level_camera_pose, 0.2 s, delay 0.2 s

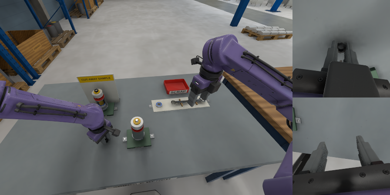R 215 361 337, 0 100 0, 89 0 46, 62. L -202 567 255, 0 100 -1, 51 1 86, 18. Base. Head -7 46. Camera 588, 0 72 70, 100 0 0
R554590334500600500589500546062 L450642314500600499551501586018 B500500500 E500500

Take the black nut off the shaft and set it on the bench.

L450644314500600500551500586034
